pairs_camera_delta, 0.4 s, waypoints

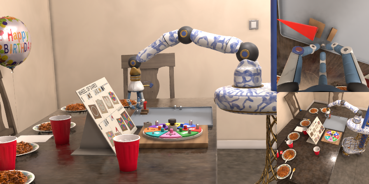R -9 83 2522, 5 99 16, -29 17 -94, 20, tips 0 -19 146, 16 9 145, -16 9 146. Base. Camera 1292, -5 -99 -16

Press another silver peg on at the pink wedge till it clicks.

position x=+1 y=+15 z=+3 rotation rx=+0.0 ry=+1.5 rz=+0.3 grip=-3 thumb thumb_x=+0 thumb_y=+0 thumb_z=+0 index index_x=+1 index_y=+1 index_z=+1 middle middle_x=-1 middle_y=+1 middle_z=+1 | base forward=+0 left=+0 turn_left=+0.0
